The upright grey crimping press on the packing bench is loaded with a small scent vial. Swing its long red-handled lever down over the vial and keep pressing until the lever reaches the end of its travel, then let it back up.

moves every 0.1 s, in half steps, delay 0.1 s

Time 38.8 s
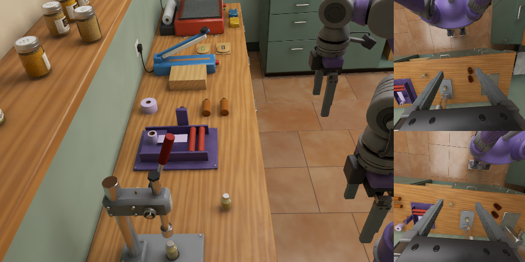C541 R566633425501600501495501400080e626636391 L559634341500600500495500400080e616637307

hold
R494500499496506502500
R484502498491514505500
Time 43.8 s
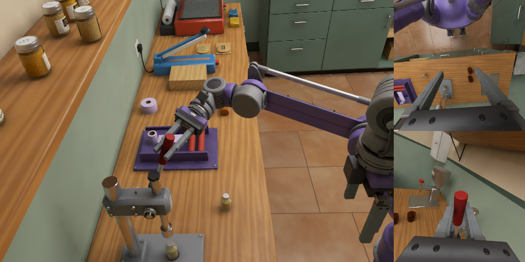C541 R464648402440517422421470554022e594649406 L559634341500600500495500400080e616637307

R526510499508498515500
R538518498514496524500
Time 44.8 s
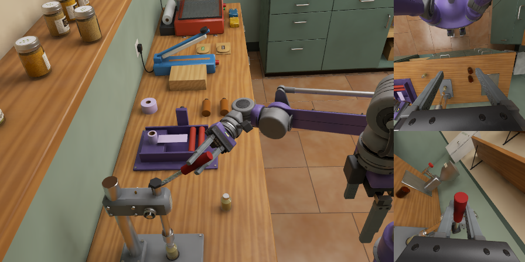C541 R483663402439507421446423535023e610640400 L559634341500600500495500400080e616637307

R526548497522498535500
R523548496522498535500
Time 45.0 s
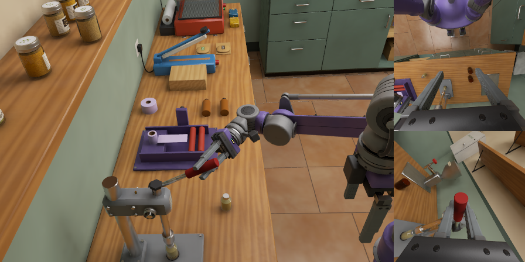C541 R487668402439505421457414528022e612640399 L559634341500600500495500400080e616637307

R519548496523498533500
R514546498523500531500
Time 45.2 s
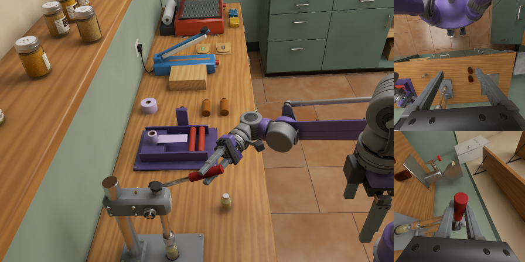C541 R489673402439503421468407521022e612640400 L559634341500600500495500400080e616637307

R510542497521500528500
R508536497518500524500
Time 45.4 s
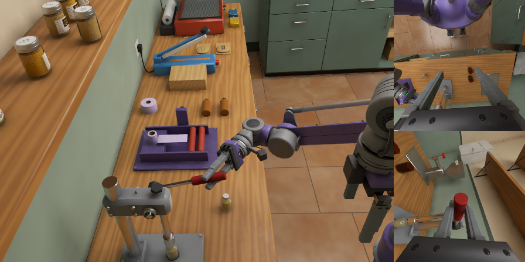C541 R490678402439501421480403515023e611640400 L559634341500600500495500400080e616637307

R506530499514500520500
R504524498511500513500
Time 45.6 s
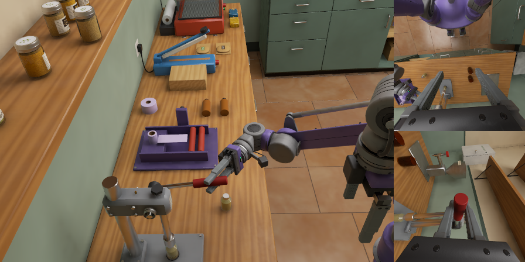C541 R491682401439499421488401510023e610641401 L559634341500600500495500400080e616637307

R502520498507500507500
R502516498
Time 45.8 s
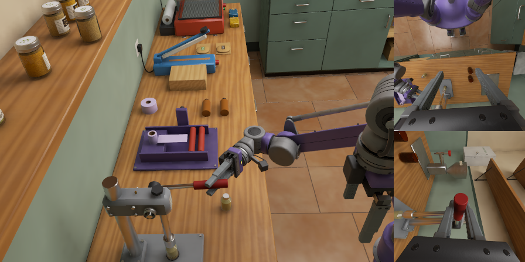C541 R491684402439498421493401508022e608641402 L559634341500600500495500400080e616637307

R502520498
hold
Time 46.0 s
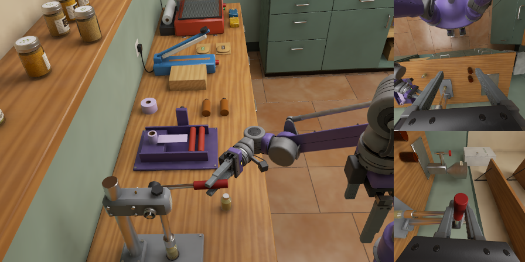C541 R491684402439498421493401507022e608641402 L559633341500600500495500400080e616637307

R502520498
hold
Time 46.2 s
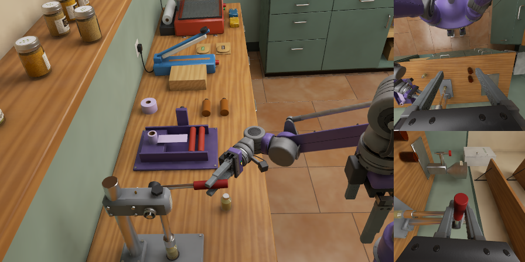C541 R491684402439498421493401507022e608641402 L559634341500600500495500400080e616637306

hold
R500500498499500492500
R498478498494500483500
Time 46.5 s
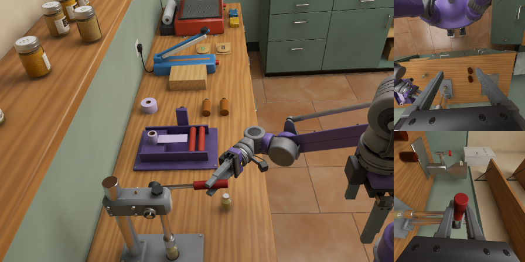C541 R491684402439498421493401507022e608641402 L559634341500600500495500400080e616637306

R494458497487500472500
R488446499480500466500
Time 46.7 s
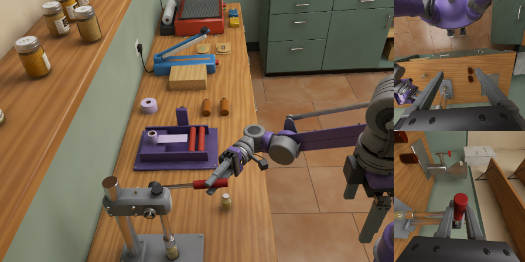C541 R491682402439501421488401509022e610641401 L559634341500600500495500400080e616637307

R484444498476502463500
R480446500476502463500
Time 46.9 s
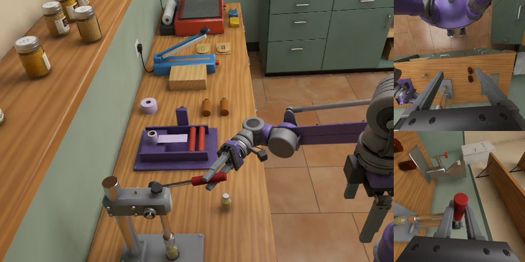C541 R490676402439504421475404515022e611640400 L559633341500600500495500400080e616637307

R476448499476502465500
R472452501476502465500
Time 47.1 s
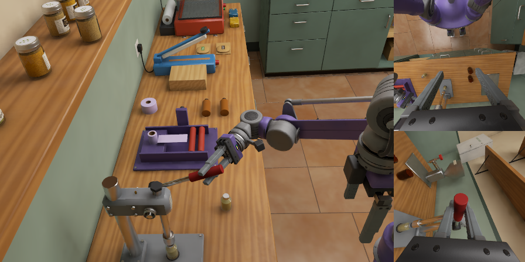C541 R488671401439507421462410522022e612640399 L559633341500600500495500400080e616637307

R468452503476504465500
R464456502476506465500
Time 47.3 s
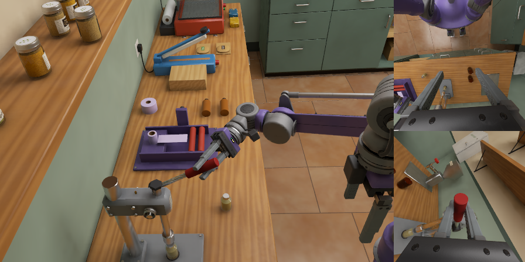C541 R485665401440509421450418529023e611640400 L559633341500600500495500400080e616637307

R459458504478506465500
R457462503477506467500
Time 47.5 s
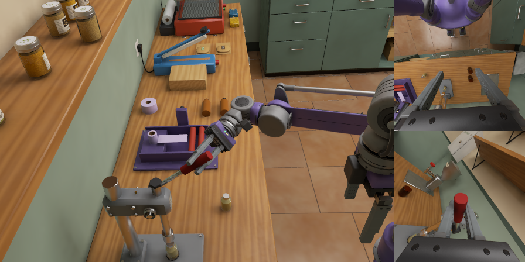C541 R482660402440511421440428535023e610640400 L559633341500600500495500400080e616637307

R453466505477508467500
R451468505479508468500
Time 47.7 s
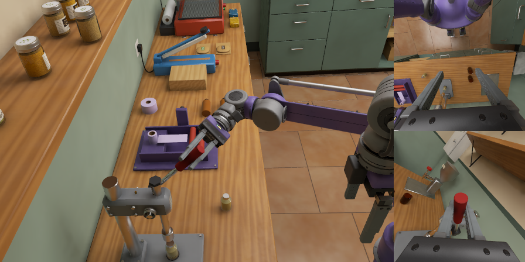C541 R477656402440513421433439541023e607642402 L559633341500600500495500400080e616637307

R449472505479506468500
R451476505481506470500
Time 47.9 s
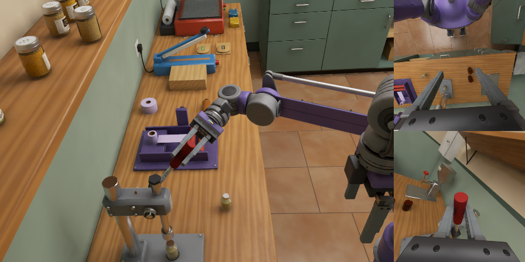C541 R473652402440515421427450547023e603644403 L559633341500600500495500400080e616637307

R461486504486506478500
R475492503491504487527
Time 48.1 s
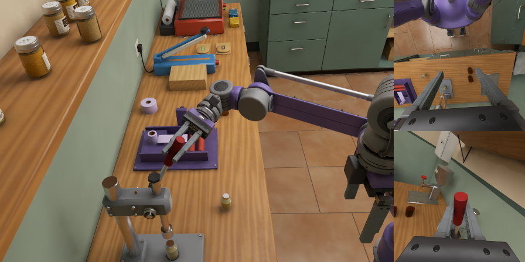C541 R467650402441517421422462551022e598647405 L559633341500600500495500400080e616637307

R488498503
hold
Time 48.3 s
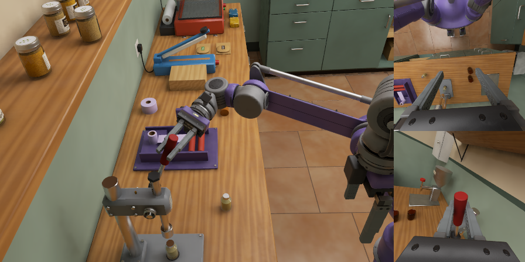C541 R465649402441518422421468553022e595648406 L559633341500600500495500400080e616637307

R498498500498502500500
R500498500
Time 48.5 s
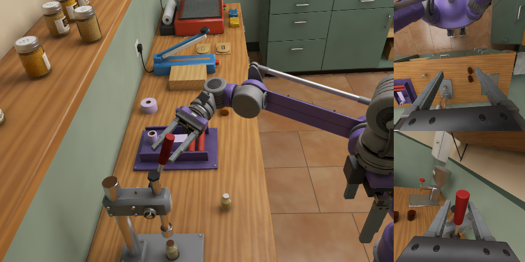C541 R464649403440518422421469553049e595649406 L559634341500600500495500400080e616637307

hold
hold
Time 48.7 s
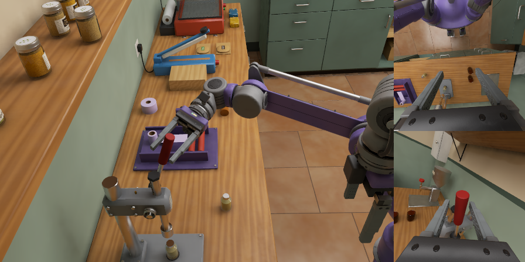C541 R464649403440517422421469554049e595648406 L559633341500600500495500400080e616637307

hold
R514498520500500500531
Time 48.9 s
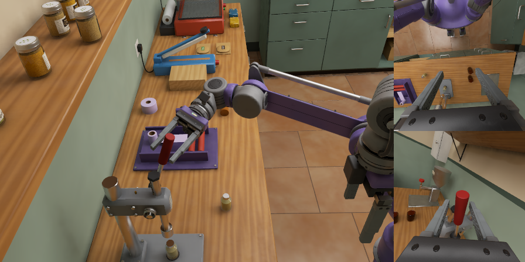C541 R464649403440517422422469554049e595648406 L559633341500600500495500400080e616637307

R532496542
R549494564
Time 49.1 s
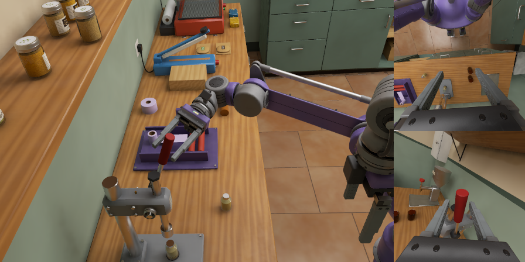C541 R466648406440517422422469554052e596648407 L559634341500600500495500400080e616637307

R558492577
R562492581
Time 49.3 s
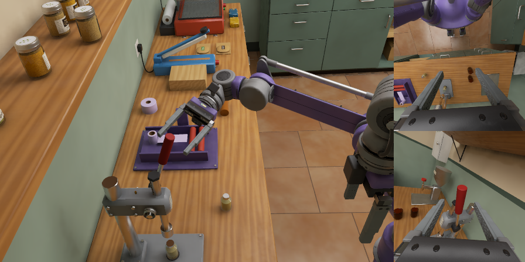C541 R472647413440517422422469554079e598647408 L559634341500600500495500400080e616637307

R558492577
R546494559
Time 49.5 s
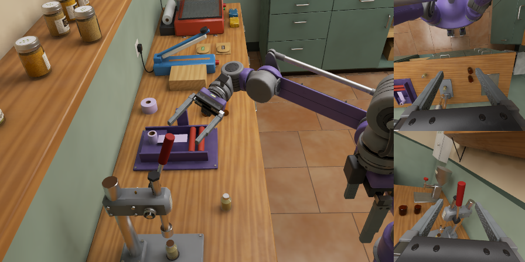C541 R479647422440517422422469554080e600647410 L559634341500600500495500400080e616637307

R530496539
R514498520
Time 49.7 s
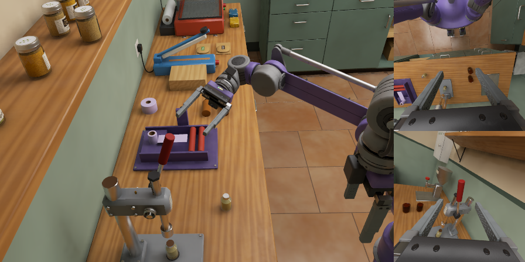C541 R484646428440517422422469554080e602646412 L559633341500600500495500400080e616637307

hold
R500502500
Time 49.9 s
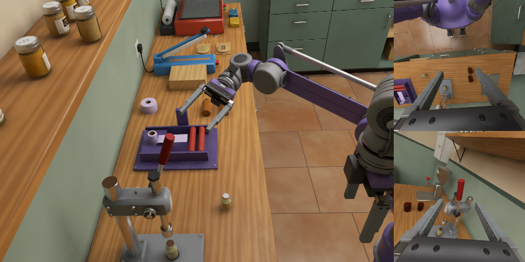C541 R485646430440517422422469554080e602647413 L559634341500600500495500400080e616637307

hold
R500500500
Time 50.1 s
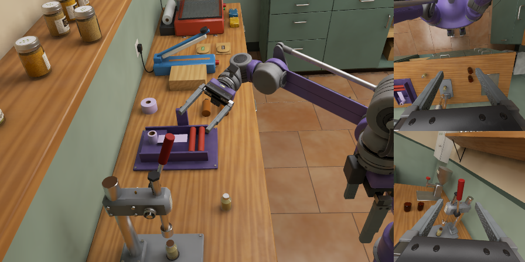C541 R485646430440517422421469554080e602647413 L559634341500600500495500400080e616637307

hold
hold
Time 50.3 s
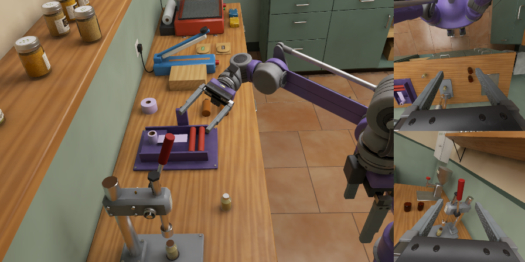C541 R485646430440517422421469554080e602647413 L559634341500600500495500400080e616637307

hold
hold
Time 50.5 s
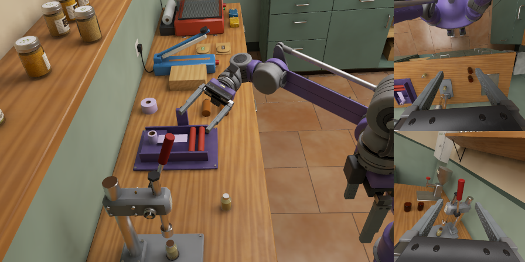C541 R485646430440517422421469554080e602647413 L559634341500600500495500400080e616637307

hold
hold
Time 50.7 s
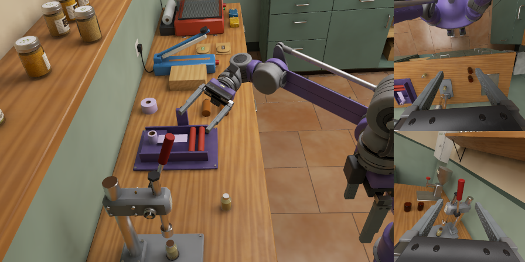C541 R485646430440517422421469554080e602647413 L559634341500600500495500400080e616637307

done
